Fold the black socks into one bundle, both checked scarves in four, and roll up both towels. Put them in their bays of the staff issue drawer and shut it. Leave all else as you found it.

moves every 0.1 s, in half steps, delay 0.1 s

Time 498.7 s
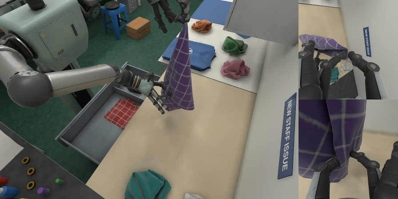C553 R518652371591540490489500401004t500488645i523599632m500510646r477598634e419578319 L524560370566574488554442439000t500508646i523419644m500492648r477422645e443520446

hold
hold
Rr500501499
hold
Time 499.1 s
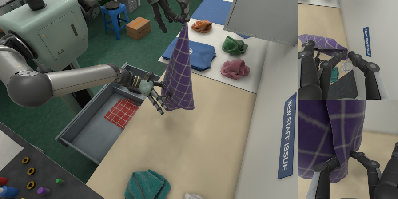C553 R518652371591540490489500401004t500488645i523601631m500510646r477601631e419578319 L524560370566574488554442439000t500508646i523419644m500492648r477422645e443520446

hold
R494496501
R488496500
R486496499
R484498500
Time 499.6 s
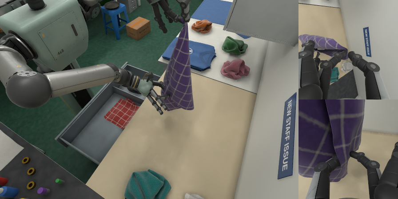C553 R516651371591540490489500401004t500488645i523601631m500510646r477600632e419578318 L524560370566574488554442439000t500508646i523419644m500492648r477422645e443520446

R486496499
R487496500
R487496500
R487498500
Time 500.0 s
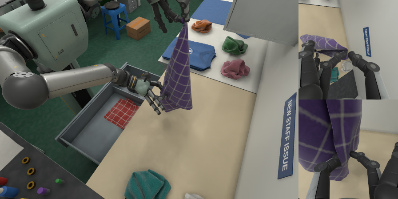C553 R513651371591540490489500401004t500488645i523601631m500510646r477600632e418577317 L524560370566574488554442439000t500508646i523419644m500492648r477422645e443520446

R487498500
R487498500
hold
hold
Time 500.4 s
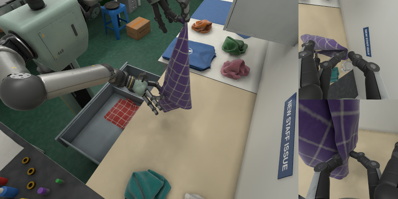C553 R511651370591540490489500401004t500488645i523601631m500510646r477600632e416577316 L524560370566574488554442439000t500508646i523419644m500492648r477422645e444520446

hold
hold
hold
hold
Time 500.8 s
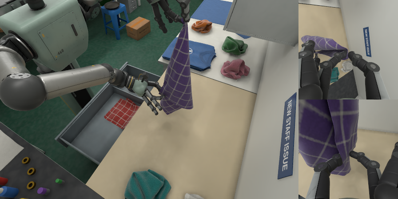C553 R511651370591540490489500401004t500488645i523601631m500510646r477600632e416577316 L524560370566574488554442439000t500508646i523419644m500492648r477422645e443520446

hold
hold
hold
hold
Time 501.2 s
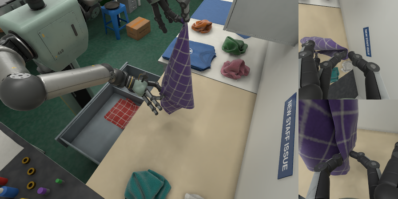C553 R511651370591540490489500401004t500488645i523601631m500510646r477600632e416577316 L524560370566574488554442439000t500508646i523419644m500492648r477422645e443520446

hold
hold
hold
hold
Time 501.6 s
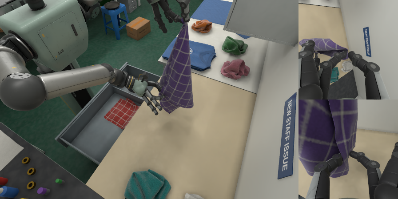C553 R511651370591540490489500401004t500488645i523601631m500510646r477600632e416577316 L524560370566574488554442439000t500508646i523419644m500492648r477422645e443520446

hold
hold
hold
hold
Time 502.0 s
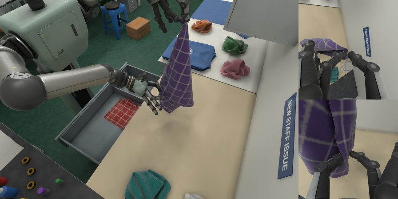C553 R511651370591540490489500401004t500488645i523601631m500510646r477600632e416577316 L524560370566574488554442439000t500508646i523419644m500492648r477422645e443520446

hold
hold
hold
hold
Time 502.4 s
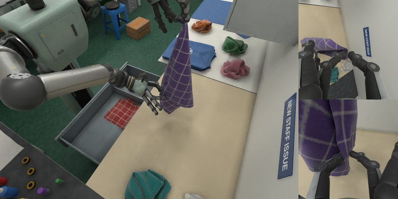C553 R511651370591540490489500401004t500488645i523601631m500510646r477600632e416577316 L524560370566574488554442439000t500508646i523419644m500492648r477422645e443520446

hold
hold
hold
hold
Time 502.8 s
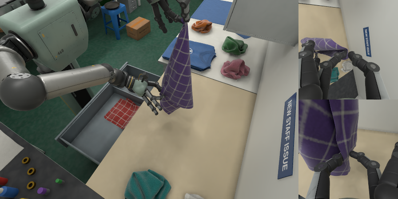C553 R511651370591540490489500401004t500488645i523601631m500510646r477600632e416577316 L524560370566574488554442439000t500508646i523419644m500492648r477422645e443520446

hold
hold
hold
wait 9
R494496501
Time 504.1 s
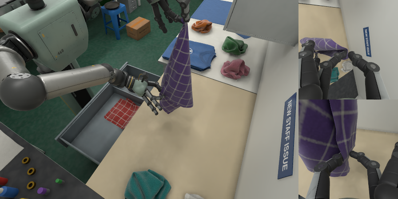C553 R511651370591540490489500401004t500488645i523601631m500510646r477600632e416577316 L524560370566574488554442439000t500508646i523419644m500492648r477422645e443520446

R488494502
R486494503
R488494502
R492496502
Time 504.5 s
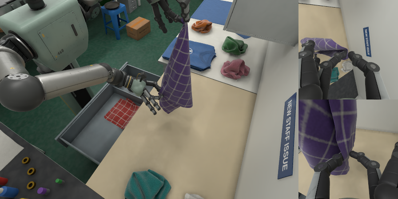C553 R509650370591540489489500401004t500488645i523601631m500510646r477600632e416577315 L524560370566574488554442439000t500508646i523419644m500492648r477422645e443520446

hold
hold
hold
Rt500506498i500499501m500492497r500501499
Rt500514494i500497503m500480490r500499501
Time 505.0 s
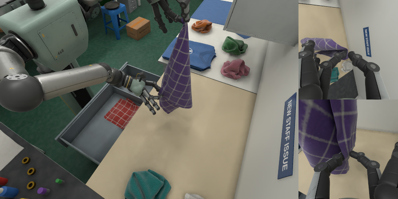C553 R508650370591540489489500401004t500488645i523601631m500510646r477600632e415577315 L524560370566574488554442439000t500508646i523419644m500492648r477422645e443520446

Rt500521489i500494505m500470482r500496503
Rt500521488i500493505m500469480r500494505
Ri500493505r500493505
Ri500493505r500493505
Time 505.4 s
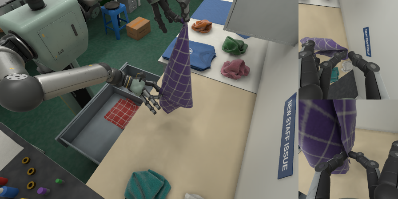C553 R508650370591540489489500401000t500491644i523596635m500508645r477596635e415577315 L524560370566574488554442439000t500508646i523419644m500492648r477422645e443520446

Ri500493504
Ri500493504r500494504
Ri500495503
R493488495498498501500i500494503 L500504513500504500500
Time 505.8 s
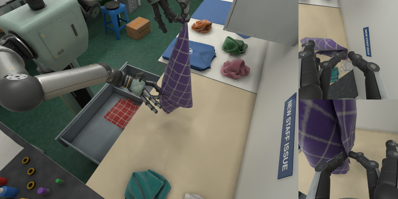C553 R508650370591540489489500401000t500491644i523587641m500508645r477589640e415577315 L524560370566574488554442439000t500508646i523419644m500492648r477422645e443520446

R481476483495496503500 L500514530501512497500e530492554
R475468475494494506500 L501518543501518497500e544494576
R475466475494492506500i500496502 L500518546501520497500e542500577
R478466476493494504500 L502518542501518497500e538504570
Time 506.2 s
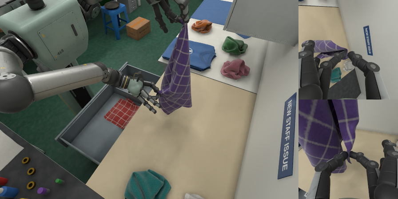C553 R505646367590542491491497400000t500491644i523581644m500508645r477586642e410572311 L525563375566573484549442435000t500508646i523419644m500493648r477422645e449519456

R477466474493494504500m500469481 L500518538501518497500e541510567
R477466474494494506500 L500520537503518496500e538514566
R477468474494494506500 L500520537503518496500e534518563
R476466477494494506500 L500518537501518497500e537524564
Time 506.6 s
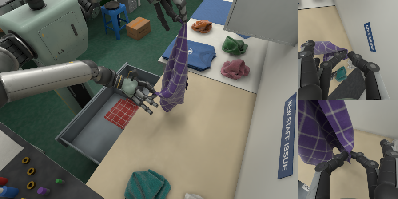C553 R501639361589545493497492400000t500491644i523578645m500508645r477586642e401566307 L525567383565572475538441428000t500508646i523419644m500492648r477422645e456520472

R477468478494494506500 L500518537501518497500e534526561
R479466477494492506500 L500518537501518497500
R478468476493492504500 L500518537501518497500
R478468476495494503500 L499518535503518496500
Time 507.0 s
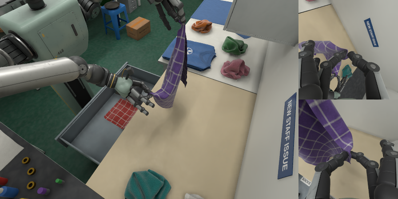C553 R496633356587548496502488401000t500491644i523578645m500508645r477586642e391561303 L526572391563571467526441424000t500508646i523419644m500492648r477422645e463525487

R477468478494494506500 L498518533503520496500e529536553
R480466479494494506500 L498518533502518499500e531542553
R481464481494494506500 L499520535502518499500
R478462480494494506500e457482496 L497522536503520496500
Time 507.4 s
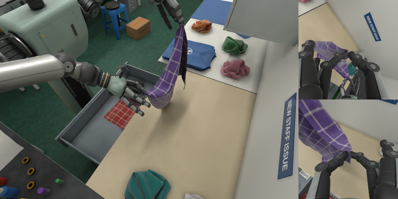C553 R491626350586551498508483402000t500491644i523578645m500507645r477586642e380558300 L526576398559570459514442420000t500508646i523419644m500492648r477422645e468532499

R475460479491492505500e454482495 L495524537502522495500
R475458479492492507500e454486495 L492524536502524495500
R476456481492492507500e458488498 L492524536503524496500
R479456482492492507500e461488499 L493526533503524496500e515558553
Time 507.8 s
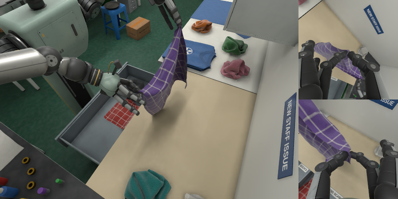C553 R487617346584555500514479403000t500491644i523578645m500507645r477586642e370555299 L525581405554568451498443418000t500508646i523419644m500492648r477422645e469540513

R480456484492492507500e466486500 L492528532501526497500e518562549
R483456489492490507500e472486504 L492528527501524497500
R483456493492490507500 L488524525502524495500
R483454493492492507500 L485524522502524495500
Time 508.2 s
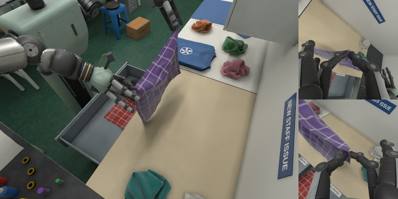C553 R482608342581559503522474406000t500491644i523578645m500507645r477586642e362552299 L524587412546568443482444419000t500508646i523419644m500493648r477422645e471552524

R483456493490492508500 L484524520503524496500
R485456497490492508500 L485526519503524496500
R488456500492492507500 L485526515503526496500
R492466502493494504500 L488520511501520497500
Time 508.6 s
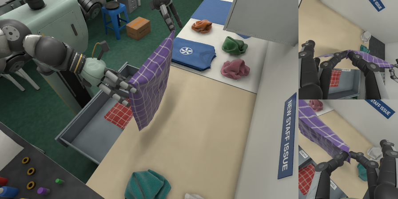C553 R479599341578563504529469410000t500491644i523578645m500507645r477586642e358548301 L521593416538567436465446423000t500508646i523419644m500493648r477422645e471561532

R494486501
hold
hold
hold
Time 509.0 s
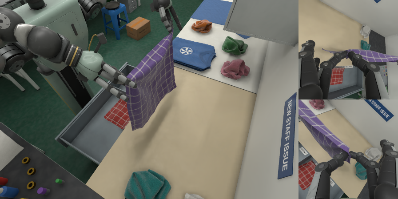C553 R478595342576564504532467411000t500491644i523578645m500507645r477586642e357547302 L520596418533567433458447426000t500508646i523419644m500493648r477422645e470564534

R498498501
hold
L497496499
hold
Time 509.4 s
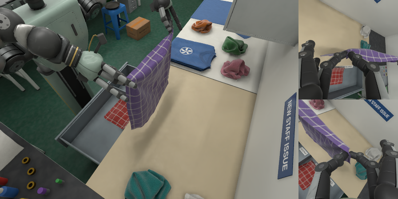C553 R478595341576564504532467411000t500491644i523578645m500507645r477586642e357546302 L520595417533567433458447426000t500508646i523419644m500493648r477422645e470564534

hold
hold
hold
hold
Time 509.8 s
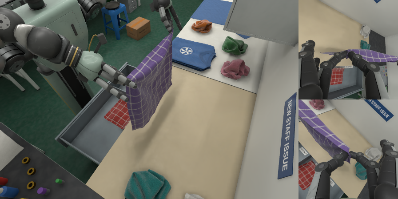C553 R478595341576564504532467411000t500491644i523578645m500507645r477586642e357546302 L520595417533567433458447426000t500508646i523419644m500493648r477422645e470564534

hold
hold
hold
hold
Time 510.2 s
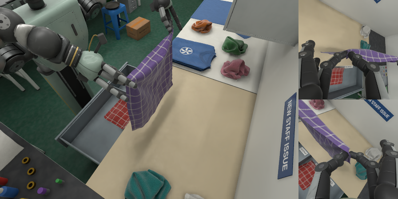C553 R478595341576564504532467411000t500491644i523578645m500507645r477586642e357546302 L520595417533567433458447426000t500508646i523419644m500493648r477422645e470564534

hold
hold
hold
hold
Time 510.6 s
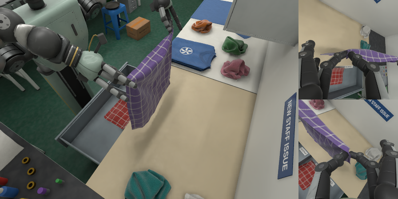C553 R478595341576564504532467411000t500491644i523578645m500507645r477586642e357546302 L520595417533567433458447426000t500508646i523419644m500493648r477422645e470564534

hold
hold
hold
hold
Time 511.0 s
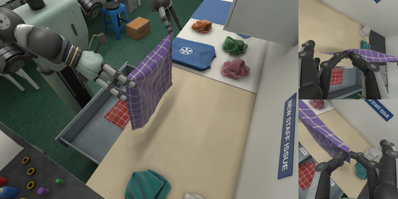C553 R478595341576564504532467411000t500491644i523578645m500507645r477586642e357546302 L520595417533567433458447426000t500508646i523419644m500493648r477422645e470564534

hold
hold
hold
hold
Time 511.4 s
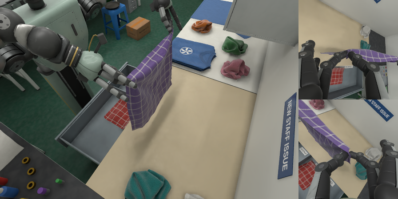C553 R478595341576564504532467411000t500491644i523578645m500507645r477586642e357546302 L520595417533567433458447426000t500508646i523419644m500493648r477422645e470564534

hold
hold
R494500501 L494500501
R482506505 L482506510
R468512508 L472512520
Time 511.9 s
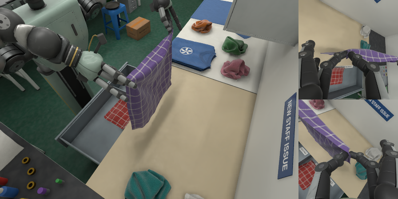C553 R478595342576564504532467411000t500491644i523578645m500507645r477586642e357547302 L519596417533567433458447426000t500508646i523419644m500493648r477422645e470564534

R462516509e476510493 L469516522
R466518509e478508494 L471516518
R476518506 L480518513
R486518503 L489520508502500499500
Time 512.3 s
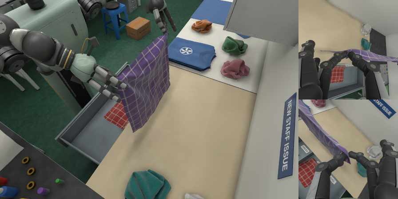C553 R471599344577564504532467411000t500491644i523578645m500507645r477586642e352549301 L514599422533567433458447426000t500508646i523419644m500493648r477422645e468569539

R492520502 L493522504
R496522500 L496522500501500497500
R496520500500502500500 L496520500503500496500
R496520502500504500500 L496520500
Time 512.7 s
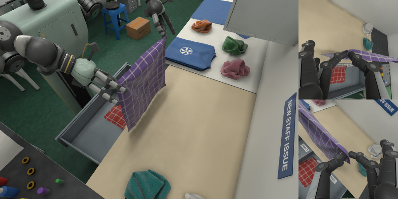C553 R470604344576564504532467411000t500491644i523578645m500507645r477586642e352550299 L513604422534567434458448426000t500508646i523419644m500493648r477422645e468572540

R498520501501504502500 L496520502503500496500
R500518500 L498518501
R504514498500502500500 L504514498501500497500
R506510494500504500500 L508510493501500497500
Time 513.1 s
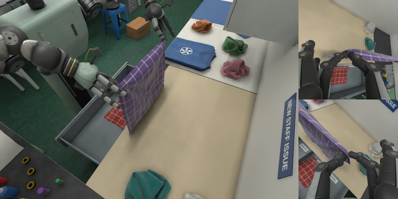C553 R470608344576565502530468410000t500491644i523578645m500507645r477586642e354551299 L513609422536567435457450425000t500508646i523419644m500493648r477422645e468573540

R513508491 L513508491e506486490
R520508487500502500500 L521508489501500497500
R527508483500502500500 L526508486503500496500
R529508482500502500500e523496505 L530508484
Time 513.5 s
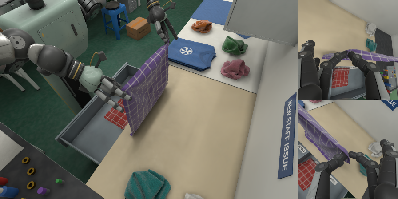C553 R474610341576565501528468410000t500491644i523578645m500507645r477586642e357551299 L517611420537567436456452424000t500508646i523419644m500493648r477422645e469571538

R530506484500502500500e523494505 L530506484501500497500
R528506485 L528508485501500497500
R525510487500502500500 L525510487501500497500
R522512486 L524512485501500497500
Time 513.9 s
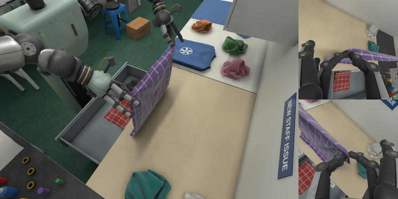C553 R481612338576565500527468409000t500491644i523578645m500507645r477586642e362551300 L524613416538567436455453424000t500508646i523419644m500493648r477422645e473569534

R524514485500502500500 L524514485
R524514485499504498500 L525516487501500497500
R525516487 L525516487
R526516486500502500500 L525516487501500497500
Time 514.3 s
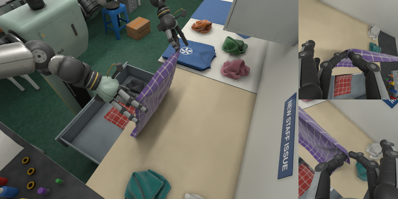C553 R487616334576565498525468409000t500491644i523578645m500507645r477586642e367552300 L530617413539567437454455424000t500508646i523419644m500493648r477422645e476568530

R524518485 L525516487
R524518485500502500500 L526518486501500497500e519506476
R525520484 L526520486e521508475
R527520483500502500500 L526520486501500497500e520504473
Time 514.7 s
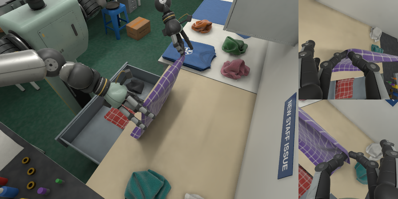C553 R493620331575566497524468408000t500491644i523578645m500507645r477586642e372554300 L536621410539567437453456423000t500508646i523419644m500493648r477422645e479568526

R528520485 L528518485501500497500e519502472
R527520483500502500500 L528520485
R529520482 L527520483501500497500
R529520482500502500500 L530520484
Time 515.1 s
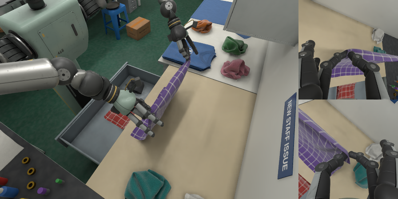C553 R500625327575566496524468408000t500491644i523578645m500507645r477586642e378556300 L543626406540567438453457423000t500508646i523419644m500493648r477422645e483569521

R529524482 L532522483501500497500
R530524484500502500500 L530524484
R529524482 L530524484501500497500
R529524482500502500500 L530524484
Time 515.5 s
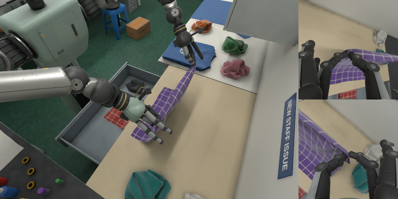C553 R507630324575566496523469408000t500491644i523578645m500507645r477586642e384559301 L550632402541567438452458423000t500508646i523419644m500493648r477422645e486570515

R527524483500504500500e534510511 L528524485501498497500
R527526483 L528526485501498497500
R526526486 L526526486503500496500
R525526484500502500500 L526526486
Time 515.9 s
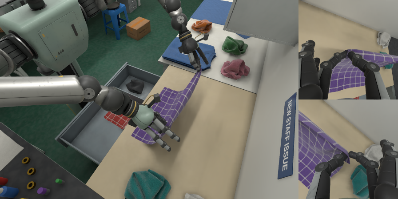C553 R514636320574567494521469407000t500491644i523578645m500507645r477586642e390562302 L557638398542567439452459422000t500508646i523419644m500493648r477422645e490572508

R525528484500504500500 L526526486501500497500
R524528485 L525530487
R524530485 L526530488501500497500e514510463
R524530485499502498500 L525530487503500496500
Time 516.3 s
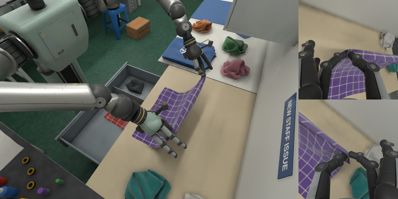C553 R520643316574567493520469407000t500491644i523578645m500507645r477586642e396566304 L563644395543567439451461422000t500508646i523419644m500493648r477422645e492575502

R521532484498504501500 L523530488
R519528485 L521530489501498497500
R512516493500502500500 L512518493
hold
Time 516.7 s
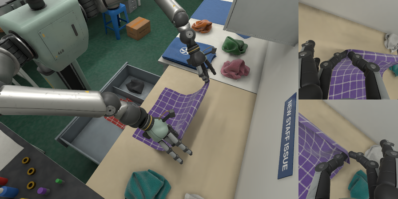C553 R526650313574567492518468407000t500491644i523578645m500507645r477586642e402570306 L569651392544567440451463421000t500508646i523419644m500493648r477422645e495577496

hold
hold
R497498499
hold
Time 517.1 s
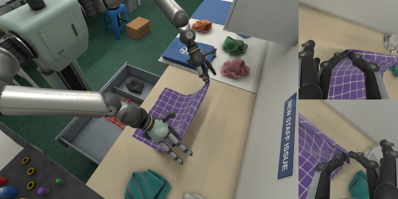C553 R526650314574567491518468407000t500491644i523578645m500507645r477586642e403571306 L569651392545567440451463421000t500508646i523419644m500493648r477422645e495578495

hold
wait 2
E500502
E500516
E500538
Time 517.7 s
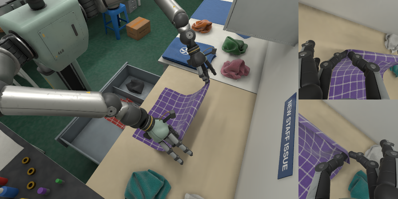C553 R526650313574567491518468407000t500491644i523578645m500507645r477586642e403571306 L569651392545567440451463421000t500508646i523419644m500493648r477422645e495578495

E500553
E500548
hold
hold
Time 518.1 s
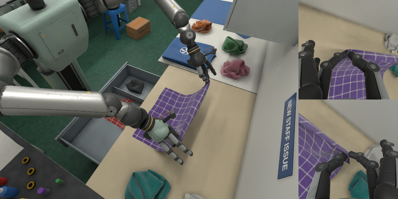C553 R526650313574567491518468407000t500491644i523578645m500507645r477586642e403571306 L569651392545567440451463421000t500508646i523419644m500493648r477422645e495578495

hold
hold
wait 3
R494508501500502500500 L495506503502502499500
R489520504502504499500 L489516506503506496500e503514501
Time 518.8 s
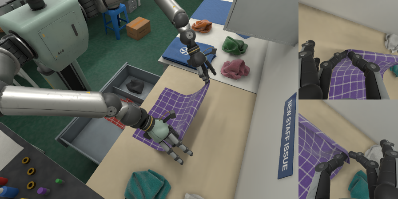C553 R526650313574567491518468407000t500491644i523578645m500507645r477586642e403571306 L569651392545567440451463421000t500508646i523419644m500493648r477422645e495578495

R486526508503504501500 L486520508504506495500e503522505
R484522509501506502500 L484516509504504495500e502522508
R482518510 L481514508503504496500e501514506
R481514511502504499500 L480510509503506496500
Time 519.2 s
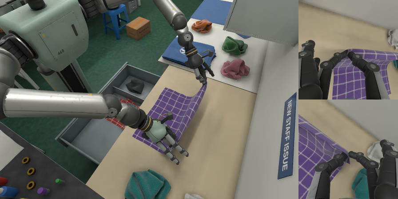C553 R523655315573568489514469406000t500491644i523578645m500507645r477586642e403573305 L566656393544567441447466422000t500508646i523419644m500493648r477422645e495581497

R478512510502504499500 L478508510504506498500
R476510511500504500500 L474508512504504498500
R473508513 L473506513
R470506516503502501500 L470504516501502497500
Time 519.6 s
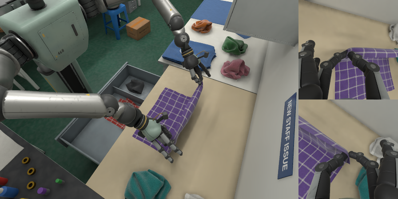C553 R519659317573568488512470405000t500491644i523578645m500507645r477586642e402574304 L561658396543568440443469424000t500508646i523419644m500493648r477422645e494582500

R467504518503502501500 L467504518503504496500
R465504519500504500500 L464504517504504498500
R465504519 L464504517502504499500
R465506519501502502500 L465506519502504499500
